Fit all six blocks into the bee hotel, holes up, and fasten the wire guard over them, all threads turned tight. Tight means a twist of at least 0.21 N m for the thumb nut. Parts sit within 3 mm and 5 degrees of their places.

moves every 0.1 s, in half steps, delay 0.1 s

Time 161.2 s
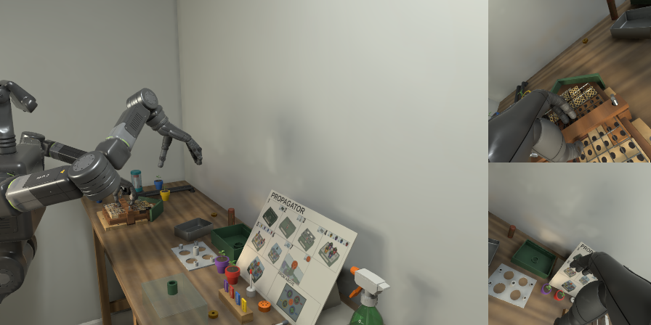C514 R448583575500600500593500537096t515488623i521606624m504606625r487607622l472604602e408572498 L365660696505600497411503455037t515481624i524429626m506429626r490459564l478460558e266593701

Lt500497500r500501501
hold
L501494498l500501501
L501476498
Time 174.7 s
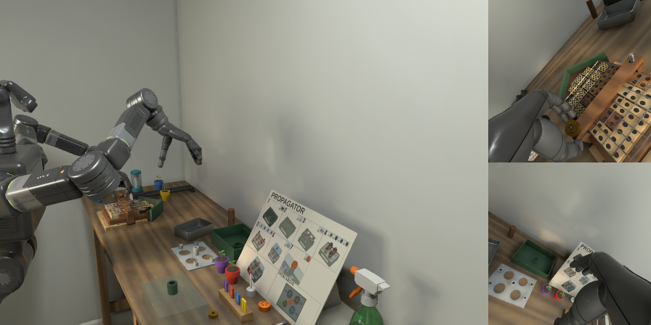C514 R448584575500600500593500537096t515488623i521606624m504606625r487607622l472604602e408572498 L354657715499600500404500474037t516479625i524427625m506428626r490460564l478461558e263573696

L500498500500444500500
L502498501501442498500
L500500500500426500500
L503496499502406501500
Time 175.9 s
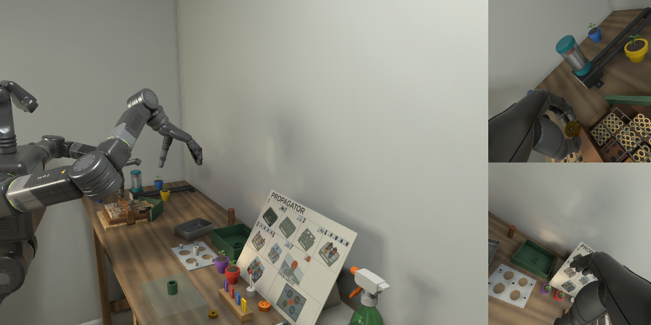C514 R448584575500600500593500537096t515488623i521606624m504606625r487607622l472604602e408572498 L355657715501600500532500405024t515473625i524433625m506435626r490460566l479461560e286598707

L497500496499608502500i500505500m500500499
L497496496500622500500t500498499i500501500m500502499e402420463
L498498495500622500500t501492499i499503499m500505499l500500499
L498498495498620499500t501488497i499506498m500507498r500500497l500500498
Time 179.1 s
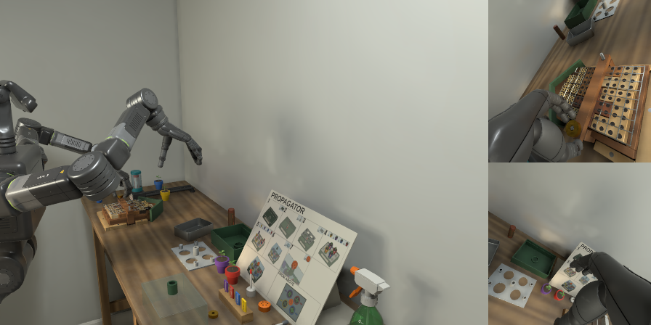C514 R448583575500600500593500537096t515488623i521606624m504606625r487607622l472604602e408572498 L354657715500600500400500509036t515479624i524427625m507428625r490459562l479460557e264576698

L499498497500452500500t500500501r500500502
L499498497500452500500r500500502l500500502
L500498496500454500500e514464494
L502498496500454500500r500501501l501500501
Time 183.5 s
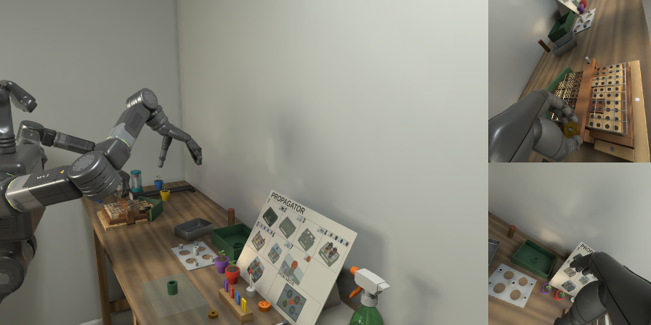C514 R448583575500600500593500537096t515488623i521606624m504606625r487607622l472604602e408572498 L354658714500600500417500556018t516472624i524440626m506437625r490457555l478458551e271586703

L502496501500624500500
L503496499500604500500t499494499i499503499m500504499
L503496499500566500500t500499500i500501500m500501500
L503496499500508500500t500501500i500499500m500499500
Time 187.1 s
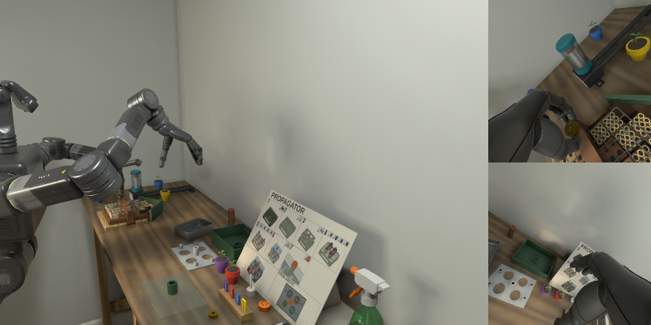C514 R448584575500600500593500537096t515488623i521606624m504606625r487607622l472604602e408572498 L355658715500600500529500404023t515472624i524433625m506434626r490460566l479461560e285599707

L497498496500620500500t500501500i500505500
L497498496500624500500t499497499i500502499m500502499e428384457
L498498495498624499500t500492498i499504499m500505499r500500499l500500499
L498498495498606499500t500487497i499506498m500507498r500500497l500500497
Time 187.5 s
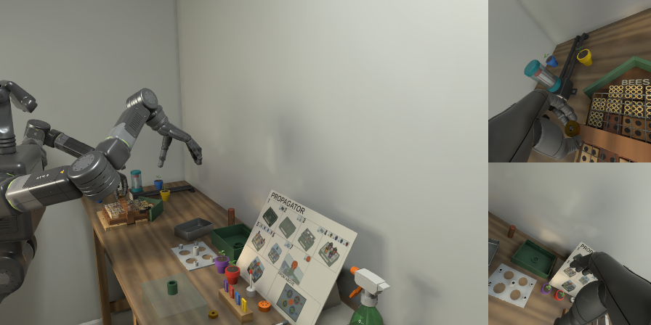C514 R448583575500600500593500537096t515488623i521606624m504606625r487607622l472604602e408572498 L354658715499600500448500414022t516472624i524435626m506434626r490460566l479461560e269574699

L499496497499572497500t500487496i499508498m500508497l501500497
L499496497499544497500r500500497
L499496497500528500500t500489497r500500497l501499497
L499496497500524500500
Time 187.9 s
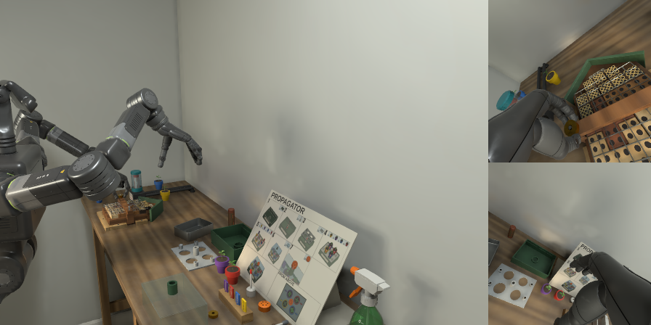C514 R448584575500600500593500537096t515488623i521606624m504606625r487607622l472604602e408572498 L354658715500600500416500446019t516470624i524436625m506435626r490460562l479461556e268566696

L499496497500524500500r500500497l500500498
L499496497500524500500r500500497l500500498
L499496497500524500500
L497496496498526499500e532460495
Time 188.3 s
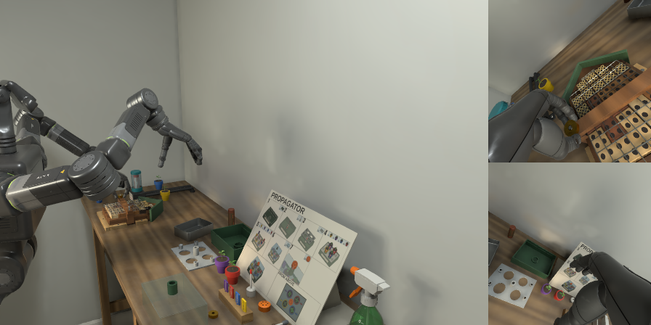C514 R448584575500600500593500537096t515488623i521606624m504606625r487607622l472604602e408572498 L354658715500600500409500458019t516470624i524436625m506435626r490460559l479460554e270563696

L498496495498526499500r499499498l500499499
L499496502503524499500
L499496502503528499500e472536505
L500496500501532498500i499506498r500499499l500499499
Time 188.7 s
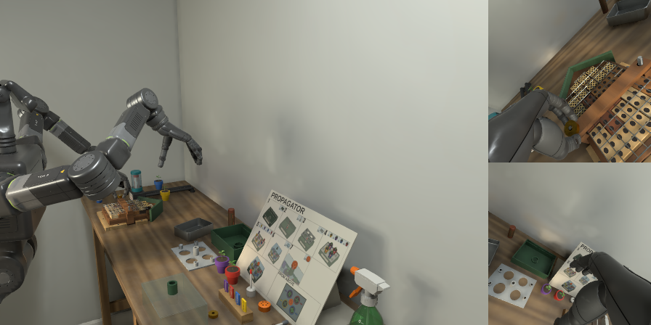C514 R448584575500600500593500537096t515488623i521606624m504606625r487607622l472604602e408572497 L354658715500600500403500476019t517470624i524436625m506436625r490459557l479459552e273559695

L500496496498536499500
L501496494500536500500
L501496494500538500500t499488496r500498499
L503496495500536500500
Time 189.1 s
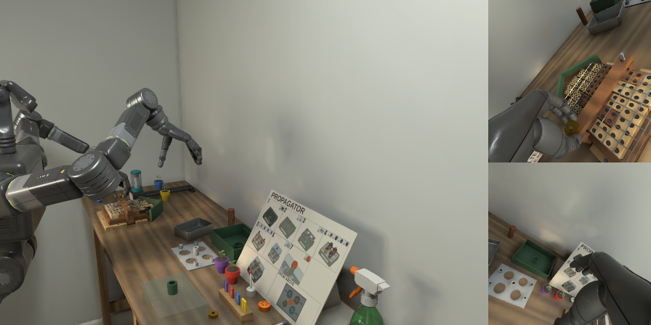C514 R447583575500600500593500537096t515488623i521606624m504606625r487607622l472604602e408572498 L354658715500600500400500498019t516470624i524437625m506435625r490458556l478458551e266571697

L502496496500548500500
L500496496502574501500
L502496496500600500500
L502496496500614500500
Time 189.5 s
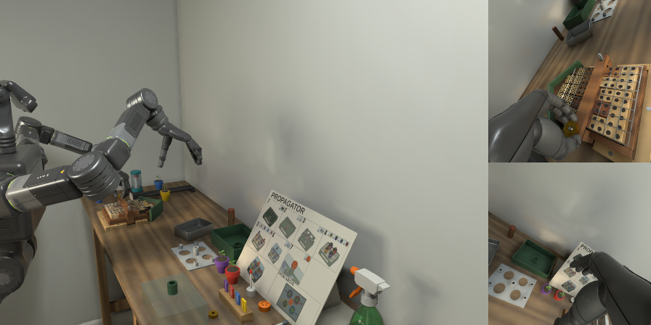C514 R448583575500600500593500537096t515488623i521606624m504606625r487607622l472604602e408572497 L354658715500600500407500536019t515471624i524437625m506436625r490457556l478458551e268582701

L502494496500620500500
L502494496500622500500
L502494496500612500500t500491498i499502499m500504498
L502496496500572500500t500498500i500501500m500501500
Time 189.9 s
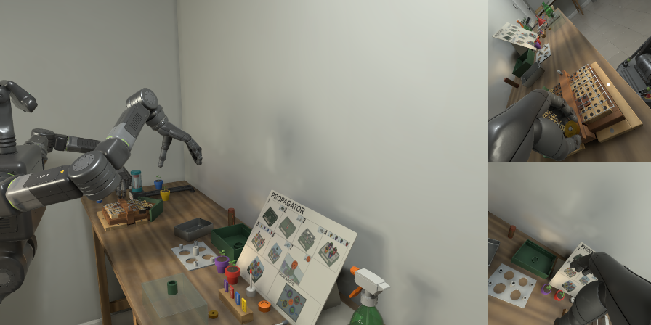C514 R448584575500600500593500537096t515488623i521606624m504606625r487607622l472604602e408572497 L354658715500600500461500592019t516471624i524438625m506436625r490457556l478458551e283595707

L501496498502520501500t500501500i500499500m500499500
L498496499502456501500t499501500i500499500m500498500
L496498498502408501500t499501499i500498500m500497500
L496498500502382501500t499501499i500497500m500497500
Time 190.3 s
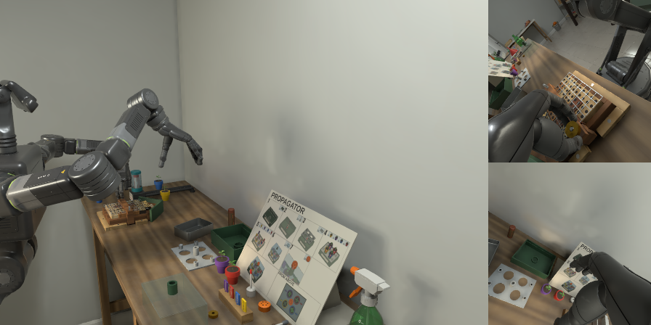C514 R448584575500600500593500537096t515488623i521606624m504606625r487607622l472604602e408572497 L355658714500600500463500593023t516474625i524436625m506435625r490457556l478458551e279593706

L496498498500378500500t499505500i500493500m500494500r500501502l500501501
L498498499500382500500r500504503l501503503
L498500499500390500500i500495500m500496500r500501505l501502505
L498500499500414500500r500501503l500501503
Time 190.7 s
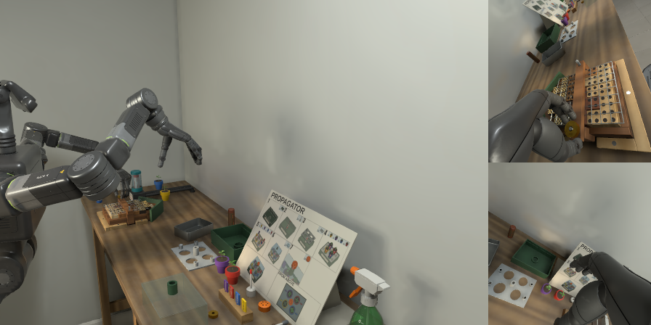C514 R448583575500600500593500537096t515488623i521606624m504606625r487607622l472604602e408572498 L354657714500600500408500539034t515478624i524429625m506429625r490459558l479461553e267579700

L499498497501438498500r500499505l500500502
L501498498501454498500l500499503
L500498500502458501500r500499503
L500496500502460501500r500500502l500500502e530440491
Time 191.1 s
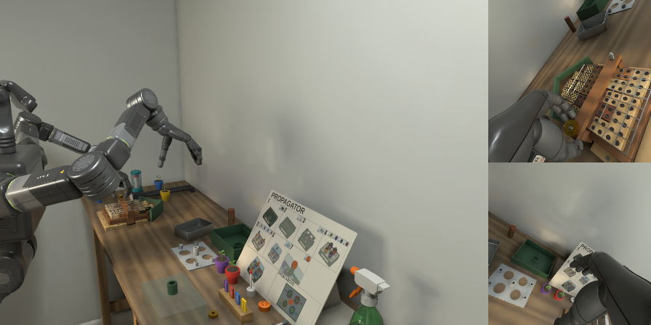C514 R448584575500600500593500537096t515488623i521606624m504606625r487607622l472604602e408572498 L354658715500600500400500498036t515479624i524428625m506428625r490459564l478460557e267568697

L498496499502460501500l500500501e544430490
L499496497500464500500e546438491
L500498496498470499500r500501501l501500501
L502498496498476499500
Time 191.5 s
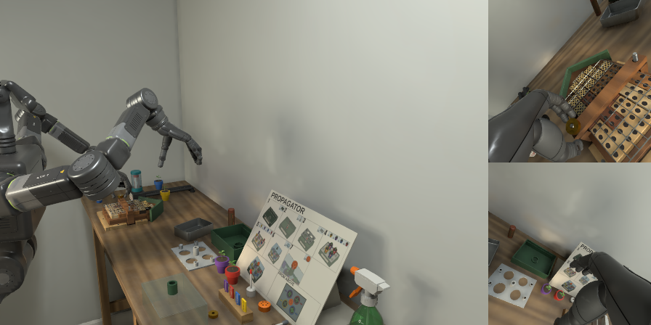C514 R448583575500600500593500537096t515488623i521606624m504606625r487607622l472604602e408572498 L354658715499600501403499476036t515479624i524428625m506428625r490459565l478460558e273558695

L501498498498476499500
L501498498501476498500
L499498497500476500500
L501498498502476501500
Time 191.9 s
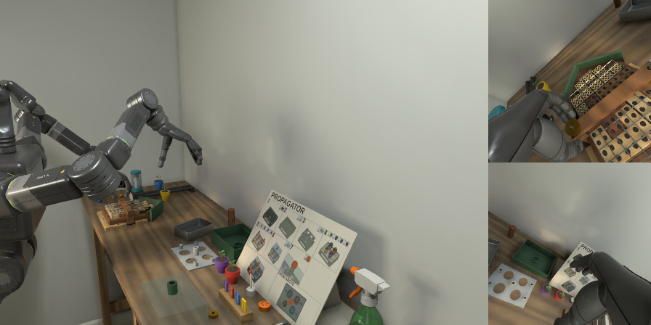C514 R448584575500600500593500537096t515488623i521606624m504606625r487607622l472604602e408572498 L354658714500600500408500461036t515479624i524428625m506428625r490460566l479460559e270562696

L501498498502476501500
L502498496500476500500
L501498498500476500500
L499498497500456500500
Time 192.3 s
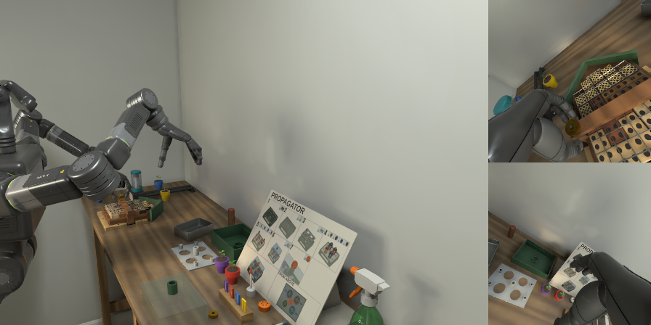C514 R448584575500600500593500537096t515488623i521606624m504606625r487607622l472604602e408572498 L354658714500600500417500445036t515479624i524428625m506428625r490460566l479460559e267568697

L501498498502422501500
L501496498502392501500
L503496499502380501500
L501498498500378500500t500495500i500504500m500505500
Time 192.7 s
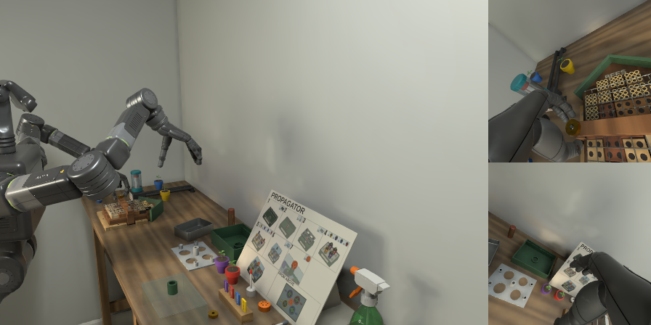C514 R447583575500600500593500537096t515488623i521606624m504606625r487607622l472604602e408572498 L354657715500600500457500410036t515479624i524428625m506428625r490460566l479460559e272581702

L501498498500374500500
L499498497501400503500t500495500i500504500m500505500
L500498496501446503500t500495500i500504500m500505500
L500498496501482503500t500501500i500504500m500505500
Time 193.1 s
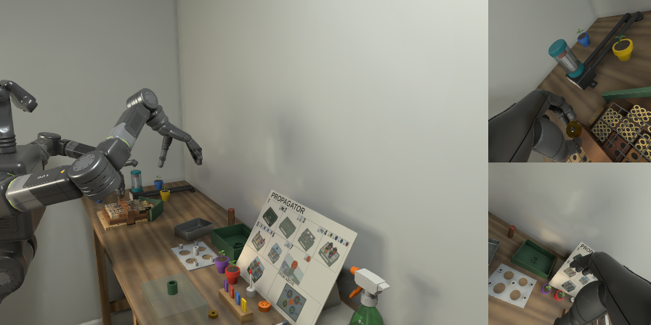C514 R448584575500600500593500537096t515488623i521606624m504606625r487607622l472604602e408572498 L354657715501600500523500403028t515475625i524432625m506433625r490460566l479460559e284597707

L497498496t500501500i500504500m500505500
Li500504501m500501500
Lt500499499i500499500
Lt501493498i499501499m500503498
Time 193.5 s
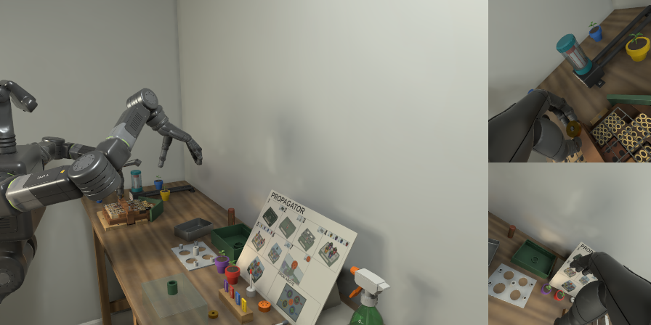C514 R448583575500600500593500537096t515488623i521606624m504606625r487607622l472604602e408572498 L354657715500600501531501405024t515475624i524436626m506436626r490460566l479460559e286599707

L501500498498524499500t501489498i499503498m500505498r500500497l500500497
L501500498498566499500t500492499
L500500500500604500500t500492498r500500497
L499500497500620500500t500491498r500500497l501499498
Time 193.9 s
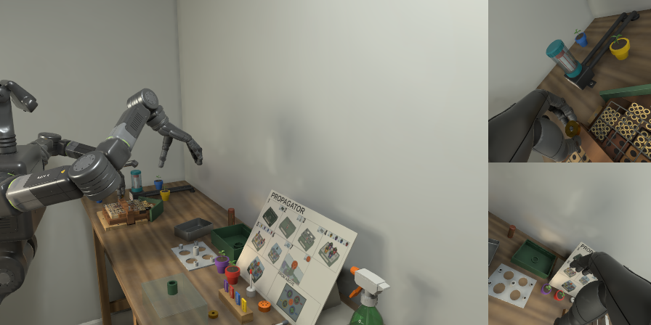C514 R448584575500600500593500537096t515488623i521606624m504606625r487607622l472604602e408572498 L355658715500600500495500400021t515473624i524436625m506437625r490460563l479460556e278589705

L499500497500624500500t500489497i499504499m500505498l501499498
L499500497498622499500t500488497i499505499m500506498r500500497l500499498
L499498497498604499500r500500497l500500498
L502498496499570497500l500500498
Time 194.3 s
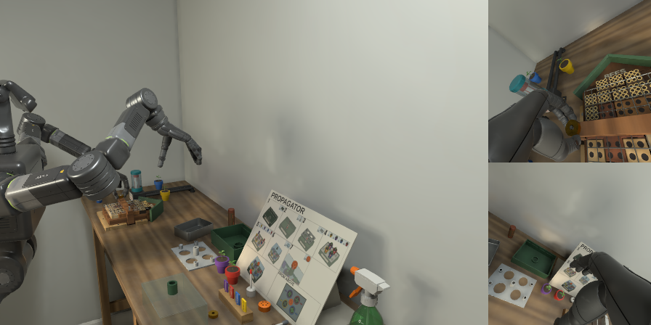C514 R447583575500600500593500537096t515488623i521606624m504606625r487607622l472604602e408572498 L354658715499600500426499433019t515471624i523435625m506438625r491460559l479459554e268570698

L502498496499540497500i499507498r500499497l500499498
L500498496498528499500
L500498496498526499500
L500498496500526500500r499499499l500500499
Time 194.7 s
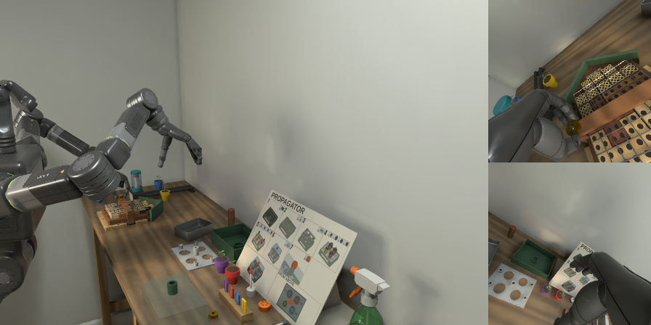C514 R448584575500600500593500537096t515488623i521606624m504606625r487607622l472604602e408572498 L354658715500600500412500452019t515471624i523435625m506438625r491459557l478458552e269564696

L500498496500526500500
L500498496500526500500e527468496
L499498493498526499500r500498499e537464495
L501498498500526500500
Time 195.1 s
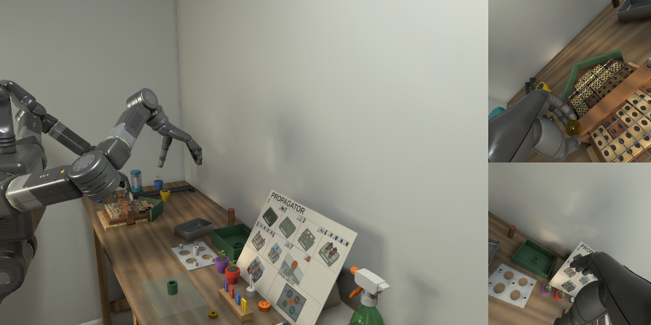C514 R448584575500600500593500537096t515488623i521606624m504606625r487607622l472604602e408572497 L354658715500600500406500466019t515471624i523435625m506438625r490458556l478458551e272560696

L500498500500526500500
L501498498500530500500
L502498496498536499500t499491498i500506499m500504499
L500498496500536500500t499494498i500504499m500502499
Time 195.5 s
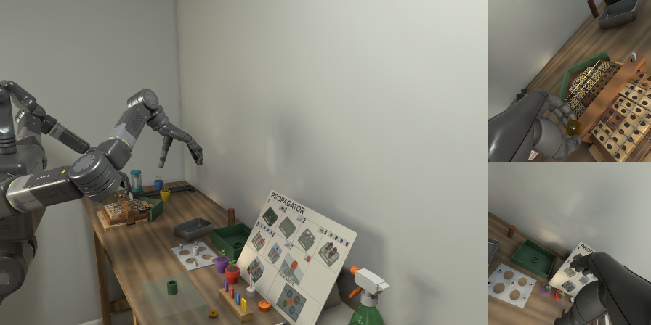C514 R448584575500600500593500537096t515488623i521606624m504606625r487607622l472604602e408572498 L354658715500600500401500487019t515471624i524435625m506438625r490457556l478458551e269566697

L500498496500536500500
L501498494500534500500
L500498496500538500500t499494499
L500498496500560500500
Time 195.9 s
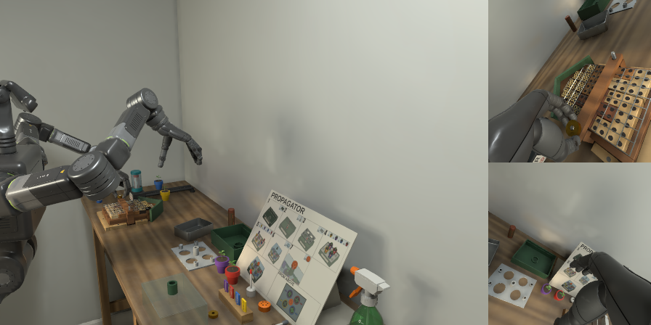C514 R448584575500600500593500537096t515488623i521606624m504606625r487607622l472604602e408572498 L354658715500600500401500511020t514472624i524436625m506438625r490457556l478458551e265575698

L499498497500588500500t501491498i499505499m500504499
L502498496500610500500t501493499i499504499m500503499
L499498497500618500500
L499498497500622500500
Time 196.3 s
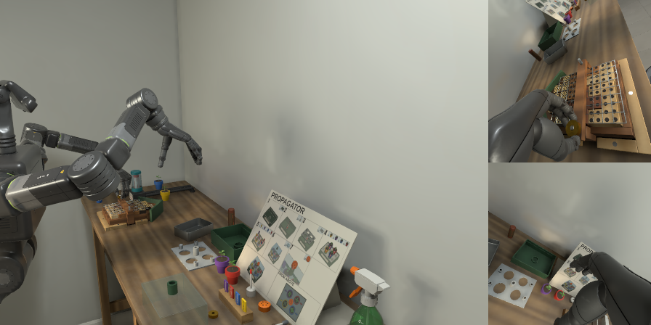C514 R448583575500600500593500537096t515488623i521606624m504606625r487607622l472604602e408572498 L355658715500600500427500569020t514471624i524436625m506438625r490457556l478458551e273587703

L499498497500622500500m500503499
L499498497500592500500t500497499i500502499m500502499
L496496498502552501500t500501500i500501500m500499500
L496498498502486501500i500499500
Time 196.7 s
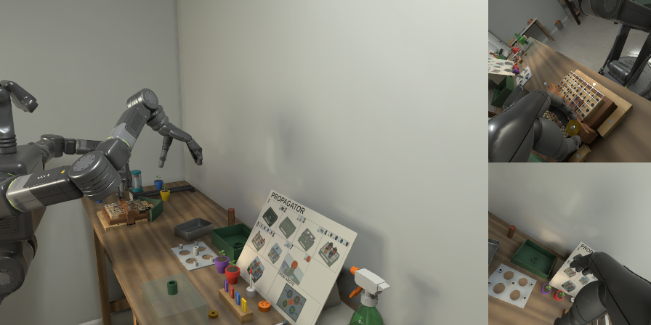C514 R448584575500600500593500537096t515488623i521606624m504606625r487607622l472604602e408572497 L355658714501600499479501598020t514472624i524435625m506438625r490457556l478458551e285597707

L496498498501428503500t500502500i500498500m500498500
L494498499501388503500t500503500i500498500m500497500
L496496498500376500500t500504500i500496500m500496500
L496496498501378498500t500505500i500495500m500492500r500502504l500500503
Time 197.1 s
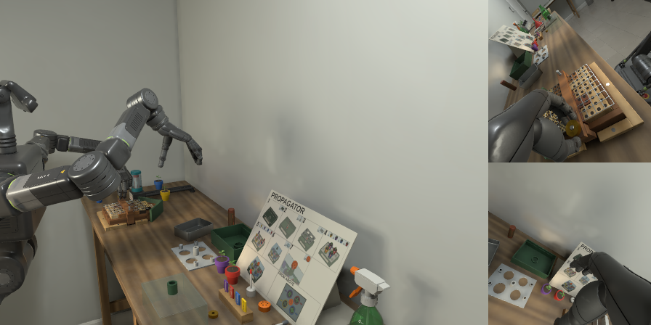C514 R448583575500600500593500537096t515488623i521606624m504606625r487607622l472604602e408572498 L355658715499600500437499578026t514475624i524433625m506435625r490457556l478458551e278592705

L499498497501386498500t501504500m500493500l500501503
L499498497500402500500t501502500r500502507l501502506
L499498497500428500500m500499500r500501504l500501503
L501496498501450498500r500500504l500500503
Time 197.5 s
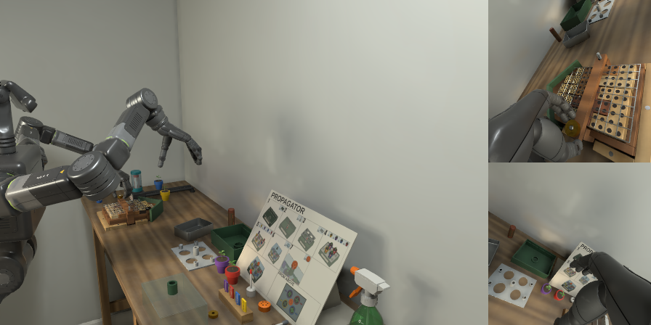C514 R448583575500600500593500537096t515488623i521606624m504606625r487607622l472604602e408572498 L354658715499600500402499517036t515479624i524428625m506427625r490459562l478460556e266577699

L501496498501462498500r500500502l500500502
L500498500500464500500r500500502
L498498499500464500500r500500502
L497498501502464501500l501500501e541434490
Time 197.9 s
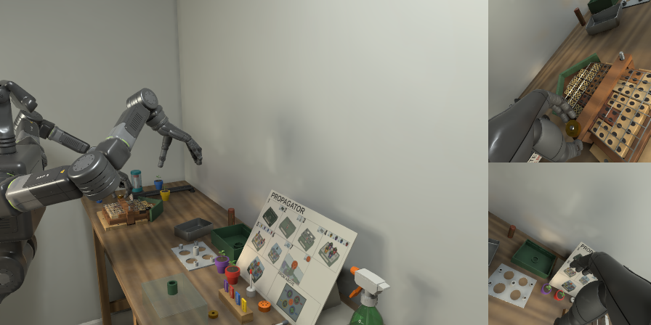C514 R448583575500600500593500537096t515488623i521606624m504606625r487607622l472604602e408572498 L354658715500600500400500491036t515479624i524428625m506428625r490459565l478460558e267568697

L500498496500466500500r500501501e543440491
L501498494498470499500e518476496
L501498494498470499500l500501501
L501498498500470500500
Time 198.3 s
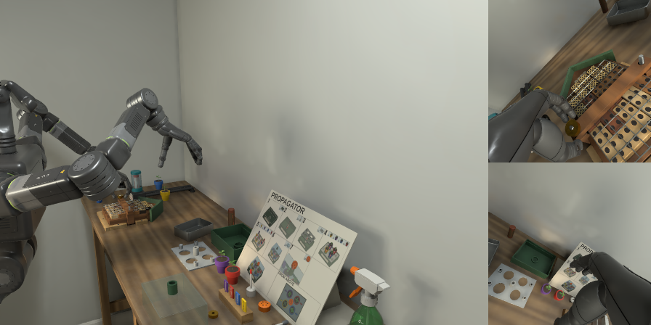C514 R448584575500600500593500537096t515488623i521606624m504606625r487607622l472604602e408572498 L354658714500600499405499468036t515479624i524428625m506428625r490460566l479461559e273560696

L502496501502470501500
L500496500502470501500
L501496498500472500500
L502498496500472500500
